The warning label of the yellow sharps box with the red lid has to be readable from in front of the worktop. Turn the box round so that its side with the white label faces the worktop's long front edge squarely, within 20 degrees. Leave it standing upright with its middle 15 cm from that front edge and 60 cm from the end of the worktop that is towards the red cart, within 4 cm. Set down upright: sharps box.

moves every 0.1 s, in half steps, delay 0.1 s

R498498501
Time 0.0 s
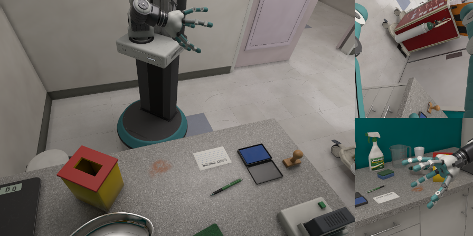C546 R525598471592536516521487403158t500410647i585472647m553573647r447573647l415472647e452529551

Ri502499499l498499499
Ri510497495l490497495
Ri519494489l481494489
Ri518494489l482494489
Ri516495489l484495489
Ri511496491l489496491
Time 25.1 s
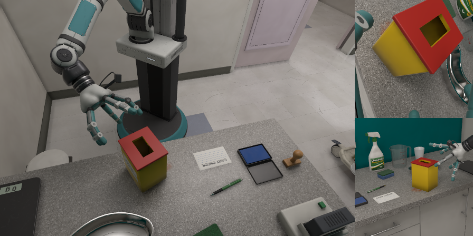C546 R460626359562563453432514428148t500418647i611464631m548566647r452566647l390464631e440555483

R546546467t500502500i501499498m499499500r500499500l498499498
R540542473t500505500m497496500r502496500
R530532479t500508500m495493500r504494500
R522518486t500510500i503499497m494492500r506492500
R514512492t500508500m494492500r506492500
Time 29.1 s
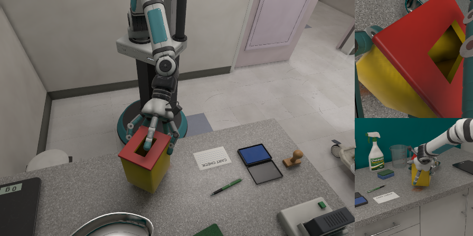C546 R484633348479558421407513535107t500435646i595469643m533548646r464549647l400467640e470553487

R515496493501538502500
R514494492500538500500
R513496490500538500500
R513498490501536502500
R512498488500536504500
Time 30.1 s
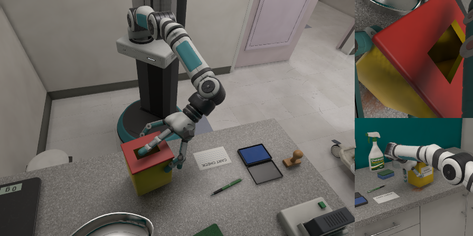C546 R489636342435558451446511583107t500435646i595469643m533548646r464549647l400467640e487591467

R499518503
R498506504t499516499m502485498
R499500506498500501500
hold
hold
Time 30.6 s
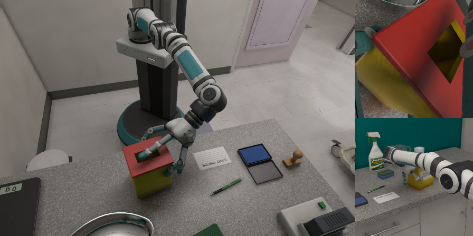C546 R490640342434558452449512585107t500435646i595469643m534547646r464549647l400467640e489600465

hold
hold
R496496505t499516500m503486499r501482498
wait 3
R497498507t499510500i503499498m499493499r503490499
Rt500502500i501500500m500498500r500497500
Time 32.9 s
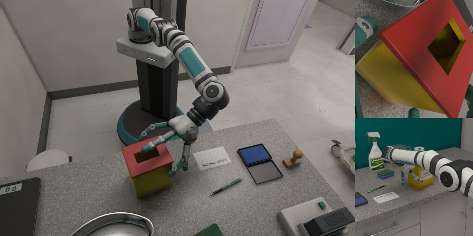C546 R492638344434558452448511585139t500422647i612464630m545563647r455563647l390465632e490597466

R554438546500486500500
R558434549500486500500l496498496
R552440543500486500500i501499499
R540452534500490500500l497499497
R519472519l500500499
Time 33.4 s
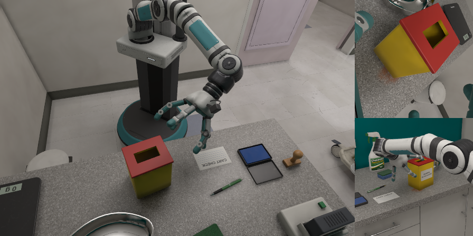C546 R507623355440557444438511577148t500418646i613463629m548566647r452566647l387463629e492576477

R504490507
Rl498499498
hold
Rl496499496
Rl499500499
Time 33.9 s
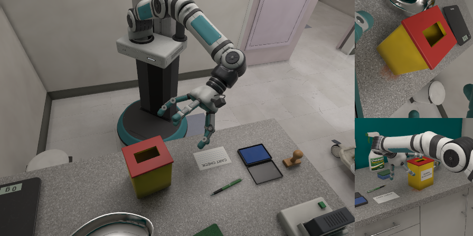C546 R508621356441557443437511577148t500418646i613463629m548566647r452566647l387463629e493574479

hold
hold
hold
hold
hold
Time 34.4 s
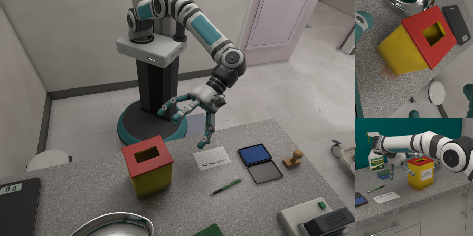C546 R508621356441557443437511577148t500418646i613463629m548566647r452566647l387463629e493574479

hold
hold
hold
hold
hold
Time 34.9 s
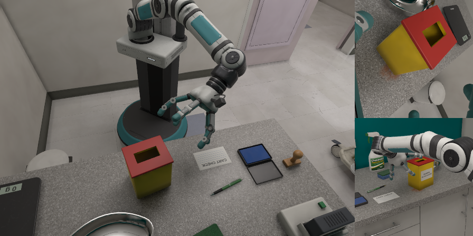C546 R508621356441557443437511577148t500418646i613463629m548566647r452566647l387463629e493574479

done
